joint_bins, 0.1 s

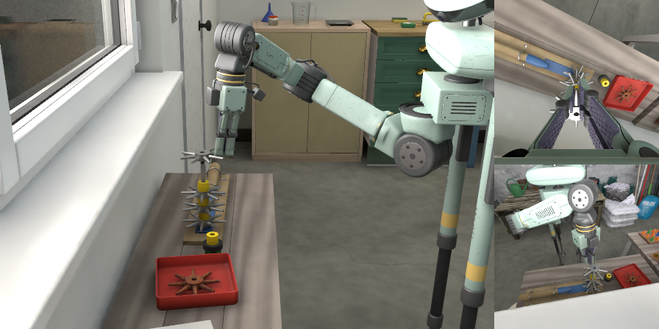R joints 36 108 -64 95 -73 107 -141, 698 132 209, 11 6 -99, -46 89 0, 6. Torso joints 514. Base. Camera 521 1411 644, 9 -93 -35, -100 -9 0

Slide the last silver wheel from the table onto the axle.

128 127 128 129 127 127 128 1 128 128 128 128
